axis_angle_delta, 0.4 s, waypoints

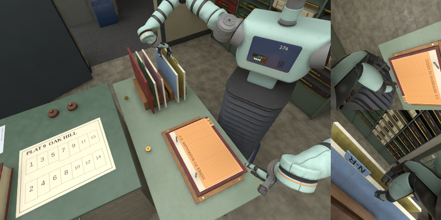R 152 -553 1090, 3 -1 -100, -87 50 -3, 23, tips 13 22 105, 17 57 105, 3 57 105. L 545 124 1109, -20 -76 -62, 18 -65 74, 30, tips 12 -18 104, 17 -60 105, 3 -60 105. Base. Camera 860 62 1736, -45 -43 -78, -60 80 -9

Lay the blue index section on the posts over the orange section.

right position: -0.1 0.0 -5.3; rotation: 0.39 0.92 0.00 1.5; thumb: 0.0 0.0 0.0; index: 0.0 0.0 0.0
left position: 0.0 0.0 0.0; thumb: 0.0 0.0 0.0; index: 0.0 0.0 0.0; middle: 0.0 0.0 0.0
base: 0.0 0.0 0.0
